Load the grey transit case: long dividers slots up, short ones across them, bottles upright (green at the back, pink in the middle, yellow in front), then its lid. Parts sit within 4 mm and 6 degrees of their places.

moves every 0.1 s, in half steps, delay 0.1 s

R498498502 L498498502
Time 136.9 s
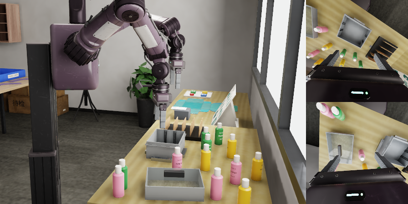C513 R510598571500600500484500599110e481485517 L529574649500600500484500599110e474489699

R498492502 L496494501
R498478502e503482505 L496480501e503484496
R496464501e505466505 L496462501e503466496
R496456501e503458505 L496454501e503458496
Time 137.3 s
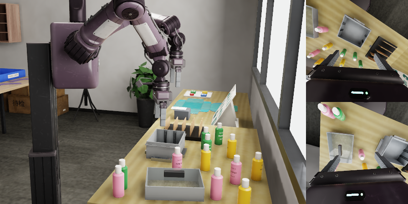C513 R510595571500600500484500599110e481483516 L529571649500600500484500599110e474487699

R496456501e504460503 L496456501e503462496
R498462502e507462505 L498464502e505466497
R498480500e509476508 L498482502e505478497
hold
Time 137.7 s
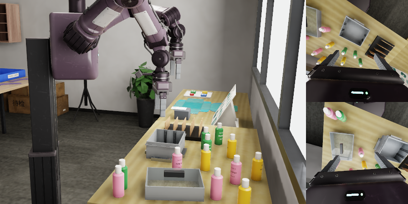C513 R509586571500600500484500599110e481473517 L528562649500600500484500599110e474477699

hold
hold
hold
hold
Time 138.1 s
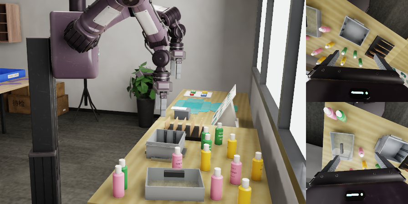C513 R510587571500600500484500599110e481473517 L529562649500600500484500599110e474477699

B502503496
B508511487
R499498504 B516521475
B524530464
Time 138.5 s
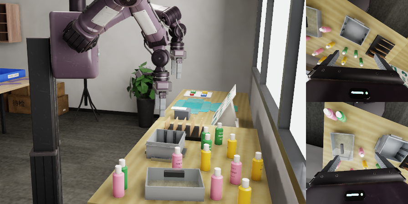C513 R509586570500600501486500599110e480473518 L530562648500600501487500599110e477477700

B530538455
B535544448
B538546444
B538547442
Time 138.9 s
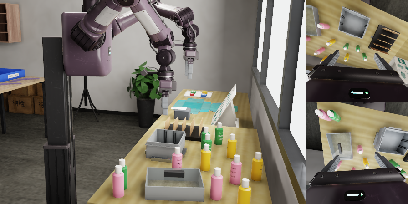C513 R515586577500600500501500600110e478473527 L547562651500600500501500600110e499477707

B537545444
B534542448
B529536456
B522528465
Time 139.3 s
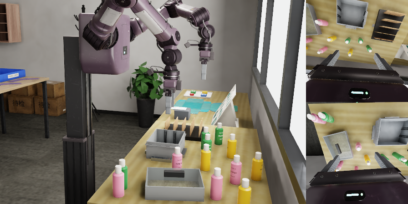C513 R521586580500600500518500598110e475473537 L565562648500600500518500598110e528477712

B515520476
B508510487
hold
hold
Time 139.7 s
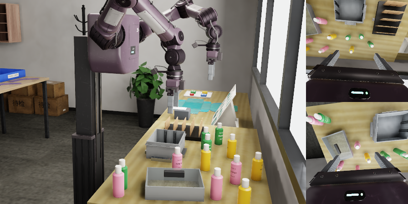C513 R523586582500600500524500597110e475473542 L572562646500600500524500597110e541477713

hold
hold
hold
hold
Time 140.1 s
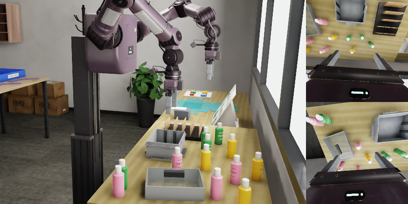C513 R522586580500600500524500597110e475473542 L570562645500600500524500597110e541477712

hold
hold
L494496501
L496498501500500500460
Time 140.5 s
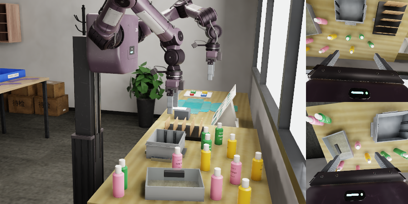C513 R523586581500600500524500597110e475473542 L571562646500600500524500597110e541477712

R507498493500498500500e508508499 L498508510500506500460
R525498484500496500500e510520492 L498524524500514500460
R546500467500494500500e517520497 L499538538500524500500
R567500451500490500500e527510509 L501548551500532500460
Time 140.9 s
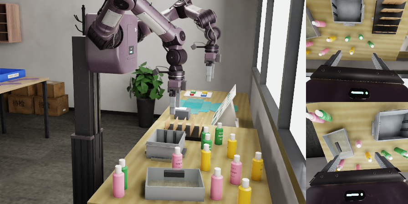C513 R526586578500600500522500598110e475475541 L571566648500600500532500595089e541478714

R579498443500486500500 L501554555500536500460
R582498439498486500500 L498556557500536500460
R580498439498488500500e544522514 L498556557500536500500
R577498440500488498500e546528514 L499554555500536500500
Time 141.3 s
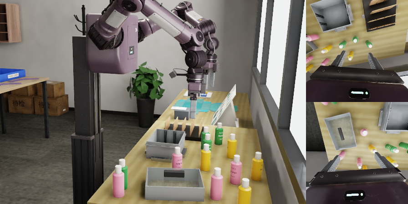C513 R545587564499600500512500599110e482476544 L572578660500600500556500583070e542482723

R564498450500490498500e543518520 L497554554500536500500
R543498465498492500500 L497554554500536500500e502530535
R521498483 L499556555498536500500e505550539
L498556557500534500500e503552539
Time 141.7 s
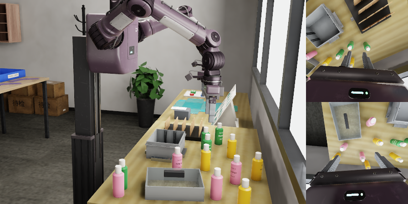C513 R557587554499600500505500600110e490480547 L572591672500600500577500564030e542487731

L498554557500534498500e498538532
R498498502 L499554553500536498500e496538532
R498498500500500498500 L497554552500538500500e494540532
L499556553500536500500e492542533
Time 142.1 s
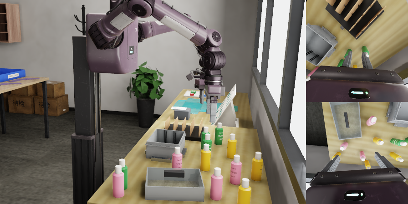C513 R558586554500600500505500600110e490480548 L572604684500600500592500540030e541497740

L501556553500536498500e491542531
L499554553500536498500e489542529
L499554555500536500500e490544525
Re511496506 L499554553500536500500e488542524
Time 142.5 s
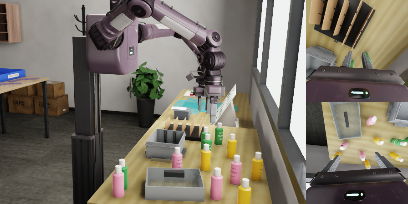C513 R558587554500600500505500600110e490481547 L572616696500600500599500513030e539506748

Re509500508 L499556553500536500500e486540520
L497556552500536500500e484538520
L498544544500532498500
L498534534500524498500
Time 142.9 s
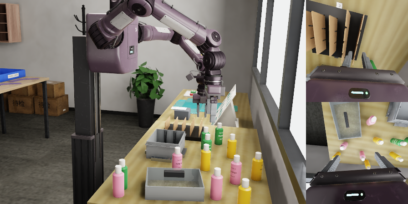C513 R558586554500600500505500600110e490480548 L572629707500600500599500486030e535515754

L499520520500514500500
L499506508500506500500e503510496
Le503508496
hold
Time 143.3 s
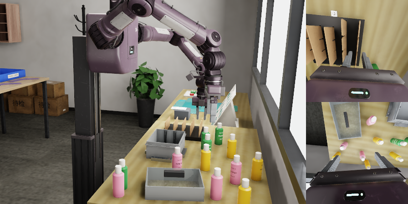C513 R558587554500600500505500600110e490480548 L573633711500600500597500476030e534517755

hold
hold
L496498499
R494498499 L494498499
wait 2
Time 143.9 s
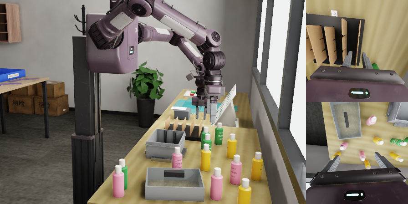C513 R558586554500600500505500600110e490480548 L572633711500600500597500477030e534517756

hold
L500510498
L501524496
L499532496
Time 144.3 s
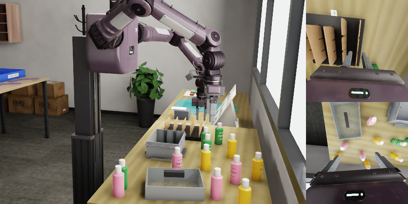C513 R557586554500600500505500600110e490480547 L573635711500600500597500477030e534518755

L498532498500498500470
L498526500
R496498501 L498518502
L498508502
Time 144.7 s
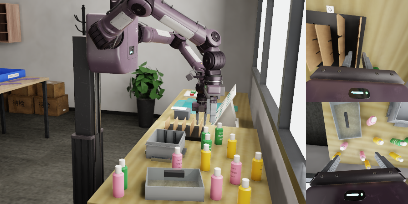C513 R558586554500600500505500600110e490480547 L573641710500600500597500477030e536521752

hold
hold
hold
hold
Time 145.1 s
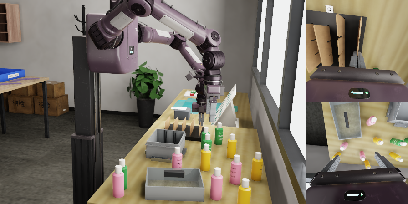C513 R557586554500600500505500600110e490480547 L573642711500600500597500477002e536522752

hold
L496480499
L496458497
L492434490
L481418478
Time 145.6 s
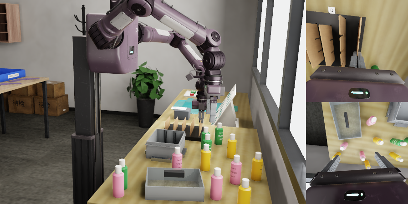C513 R558586554500600500505500600110e490480547 L572636710500600500597500478002e535520754

L469422456e502470500
L456438438e513476486
L449456422e524486470
L446472415
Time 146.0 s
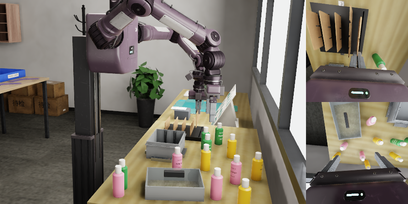C513 R557586554500600500505500600110e490480547 L565621699501600500597500478002e534513756

L442482413
L440490414
L442496415
L442498415e535508429
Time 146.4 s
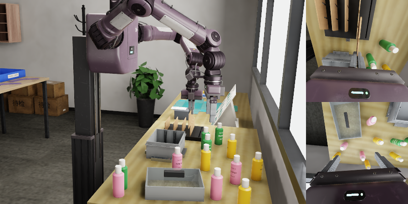C513 R558586554500600500505500600110e490480548 L553617680500600500597500478002e540514746

L440500412e533512418
L442500413e528514411
L442500415
L442500415498502500500
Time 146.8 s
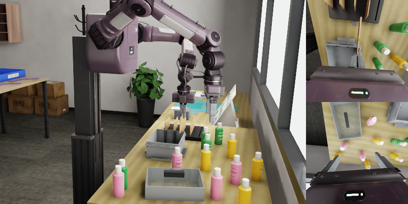C513 R557586554500600500505500600110e490480547 L540617660500600501597500477002e547516728

L443504419
L448504426
L461506446
L477508468
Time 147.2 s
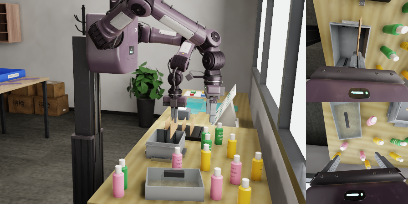C513 R557586554500600500505500600110e490480547 L527619641500600500597500477002e549522706

L488504486
hold
hold
L499498504
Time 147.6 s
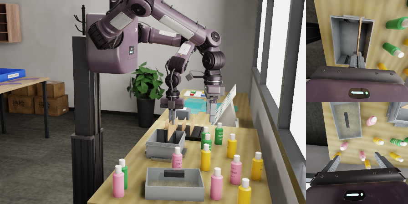C513 R557586554500600500505500600110e490480548 L526619639500600500597500477002e549523704

hold
hold
hold
L499500504
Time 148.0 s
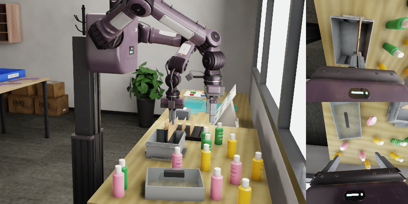C513 R557586554500600500505500600110e490480547 L526619639500600500597500477002e549523704

hold
L499498504
hold
hold
L498506502504500499500e500494486
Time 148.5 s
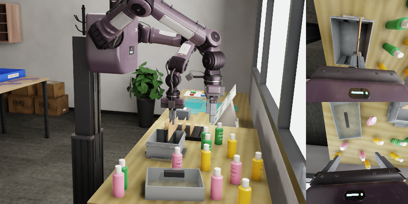C513 R557586554500600500505500600110e490480547 L526619640500600500597500477002e549523704

L498516502
L498526502
L497534504502498500500
L499548504
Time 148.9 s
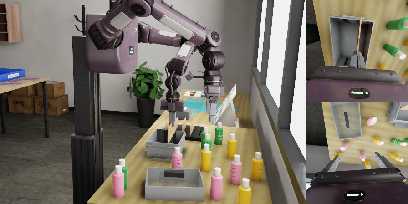C513 R557586554500600500505500600110e490480547 L526623639501600502597500477002e548524701

L499560504
L499558504
L500550502
L498536502
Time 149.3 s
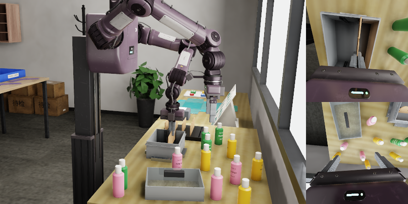C513 R557586554500600500505500600110e490480548 L526635640500600503597500477002e546531699

L498524502498500500528
L500516502
L499510504
hold
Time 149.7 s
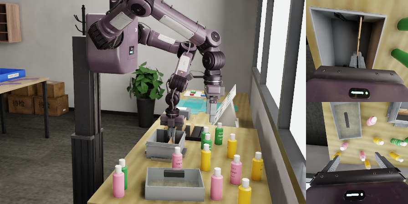C513 R557586554500600500505500600110e490480548 L527642639500600502597500477002e545535699

L497502504
L498500502
hold
hold
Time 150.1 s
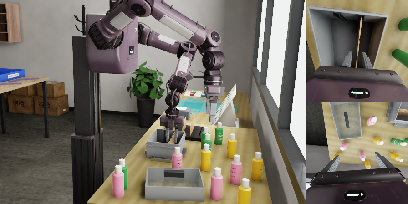C513 R557586554500600500505500600110e490480548 L526642639500600502597500477030e545535699

hold
L500482502
L499464504e508474501
L502454513e510468510
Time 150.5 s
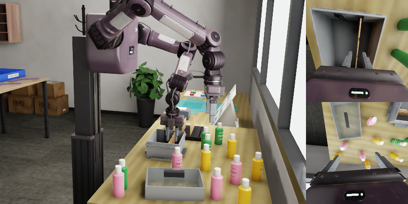C513 R557586554500600500505500600110e490480547 L527640639500600502597500477030e545534699

L508454524
L520466548
L531478577
L539490590
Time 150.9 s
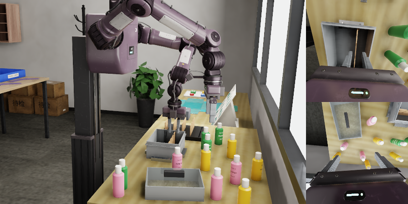C513 R557586554500600500505500600110e490480548 L530631647501600502597500477030e548527706

L541496592
L539498592e489478585
L539500592e484476580
L539500590e480474582
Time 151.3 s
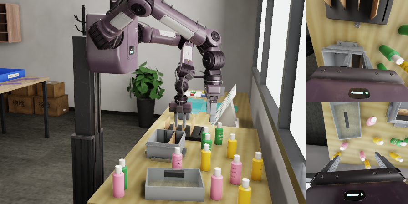C513 R558586554500600500505500600110e490480547 L539630668501600502597500477030e547523726

L539500590498500500500
L539498592
L541500592
L539502590
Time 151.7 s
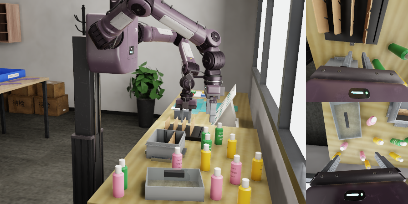C513 R557586554500600500505500600110e490480547 L549630688500600501597500477030e541518745

L539502590500500502500e459500558
L538502586
L533504579
L525506557
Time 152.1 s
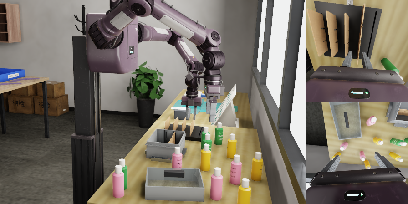C513 R557586554500600500505500600110e490480547 L558631707499600500597501477030e531517759

L514506535
L505502515
hold
L498498500
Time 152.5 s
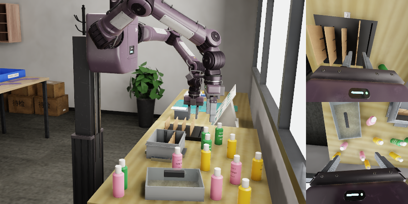C513 R558586554500600500505500600110e490480547 L561633714499600500597501477030e528517762

hold
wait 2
L496500499
L496500497
L496498497
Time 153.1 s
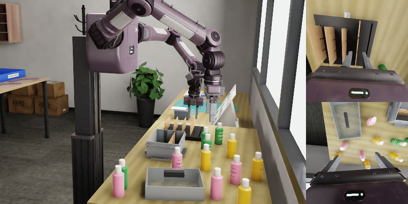C513 R557586554500600500505500600110e490480547 L561633714500600501597501477030e528517762

hold
hold
hold
L498512500498502498500
L496526499
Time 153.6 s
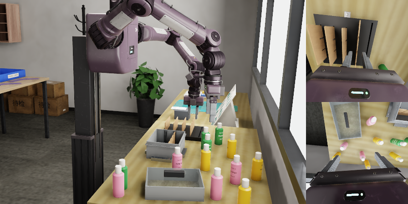C513 R557586554500600500505500600110e490480547 L561633714500600500597500477030e528517762

L496534499
L498534500500500500470
L498528500
L498518500
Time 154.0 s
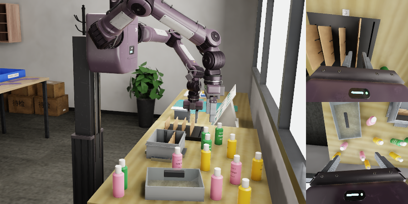C513 R557586554500600500505500600110e490480547 L561640714500600500597500476030e529520760

L498508502
hold
hold
hold
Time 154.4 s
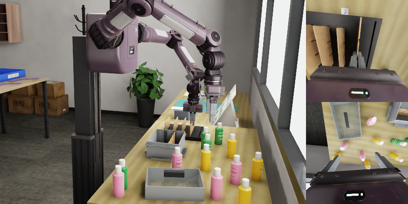C513 R557586554500600500505500600110e490480547 L561642714500600500597500476002e530521759

hold
hold
L498480500
L496458497
L490434490
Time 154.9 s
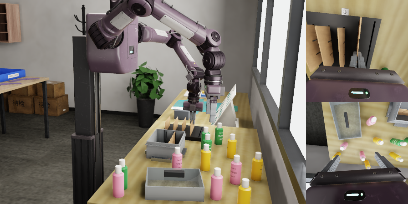C513 R558586554500600500505500600110e490480547 L561640714500600500597500476002e530521760

L484418477
L469422456
L456436436
L449456422
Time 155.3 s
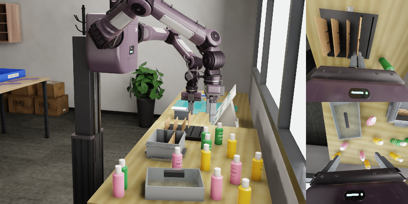C513 R557586554500600500505500600110e490480547 L556623707501600500597499477002e527515764

L446472415e542496457
L442484413e548502445
L442490413e551506432
L440494414e550508423
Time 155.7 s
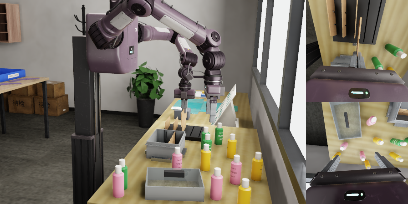C513 R558587554500600500505500600110e490480548 L544618688500600500597500476002e534515755

L440498414
L440500414
L442500413
L442500413
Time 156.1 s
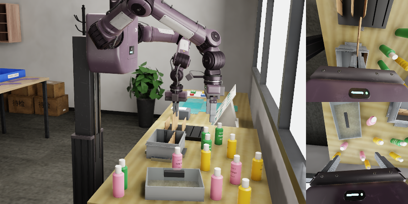C513 R557586554500600500505500600110e490480548 L531617668500600500597500476002e544518736

L442500415498500500500e519514394
L445502419e513492389
L450504426e503494393
L461506444
